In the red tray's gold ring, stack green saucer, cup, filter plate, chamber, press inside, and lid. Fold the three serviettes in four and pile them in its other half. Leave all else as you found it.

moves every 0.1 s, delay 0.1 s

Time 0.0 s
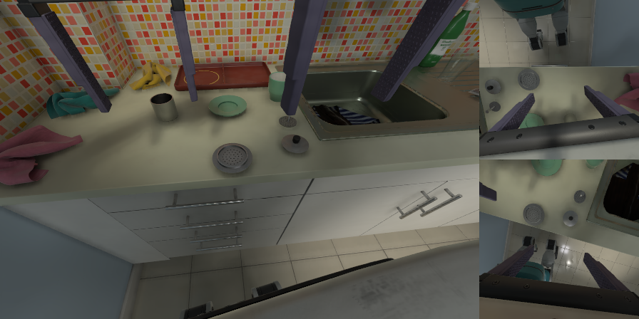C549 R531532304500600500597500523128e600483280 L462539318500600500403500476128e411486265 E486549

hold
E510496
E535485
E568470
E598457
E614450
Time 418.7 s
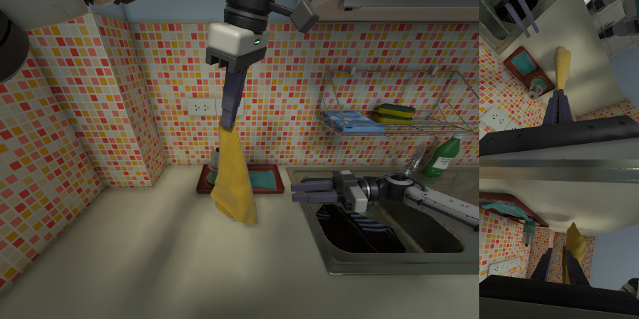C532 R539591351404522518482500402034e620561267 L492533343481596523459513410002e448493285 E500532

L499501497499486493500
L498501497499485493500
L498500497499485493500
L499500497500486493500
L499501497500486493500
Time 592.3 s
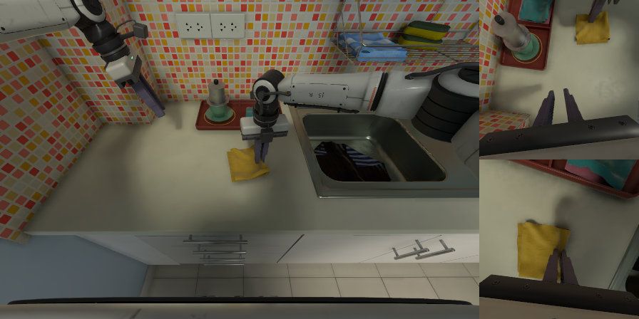C550 R516618347500600500599500513007e575534303 L436584371524597506527500404024e401515294 E500550

hold
hold
hold
R500501500500500500497
hold
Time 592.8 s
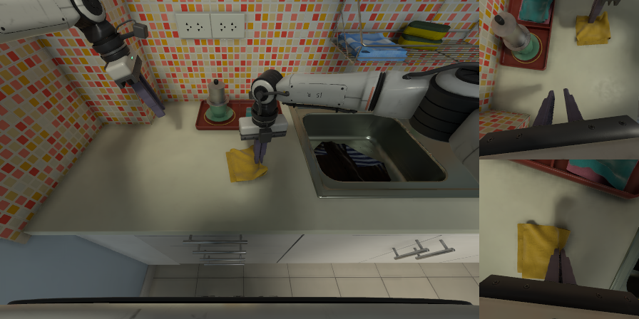C550 R515618347500600500599500513002e574534304 L436584371524597506527500404024e401515294 E500550

hold
R500499500500500500505
R499496500
R499493500
R499490500
R498487500
R497485500
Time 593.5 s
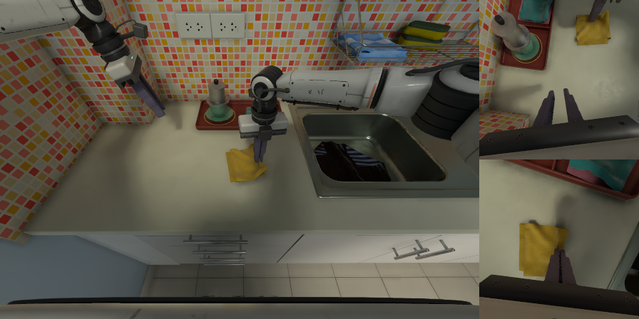C550 R515615347500600500599500513003e574533303 L436584371524597506527500404024e401515294 E500550

R496484499
R496484499
R495483500
R494483500
R493484499
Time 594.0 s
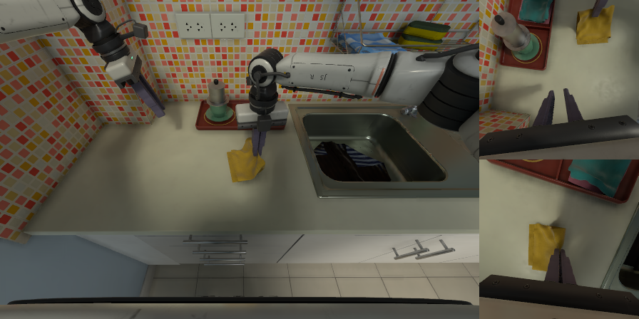C550 R513606347500600500599500513003e573528303 L436584371524597506527500404024e401515294 E500550

R494486499
R497490500
R498494500
hold
hold
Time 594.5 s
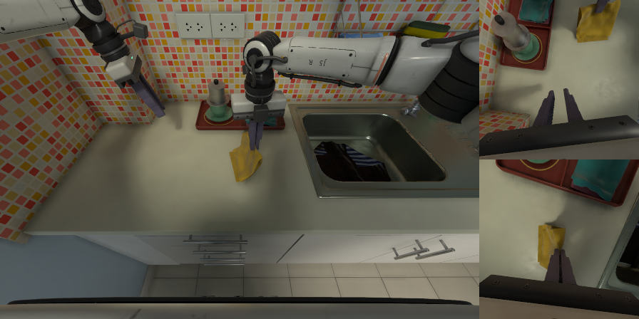C550 R510600346500600500599500513003e571525303 L436584371524597506527500404024e401515294 E500550

hold
R500499500
R500497500
R500493500
R500487500
R500482500
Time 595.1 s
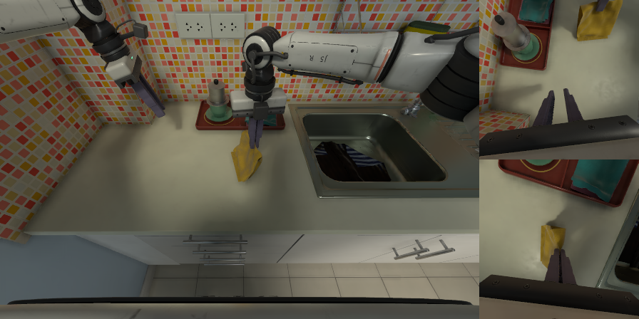C550 R510597346500600500599500513003e571525303 L436584371524597506527500404024e401515294 E500550

R500478499500501500500
R501477500500502500500
R501479500500504500500
R502483501500507501500
R503488502500510502500
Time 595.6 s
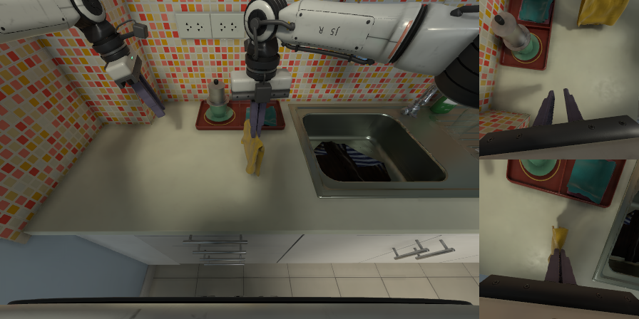C550 R510586346500600501600500508003e572519302 L436584371524597506527500404024e401515294 E500550

R504491503500512502500
R505493503500514502500e505493497
R505494503500515502500
R504495503501515502500
R504495503501514502500
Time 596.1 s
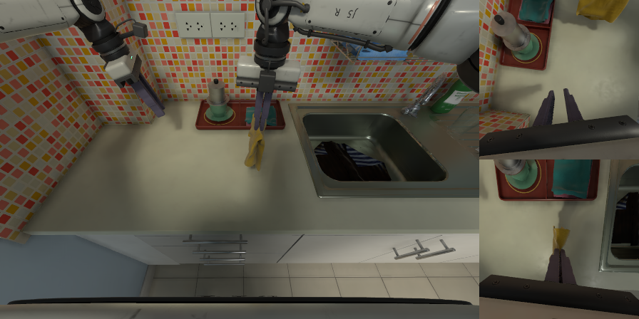C550 R513581348496600501598504483003e574516301 L436583371524597506527500404024e401515294 E500550

R505495503501514502500
R505495503500515502500
R504494504500515502500
R504494504501515502500
R504495505502515503500
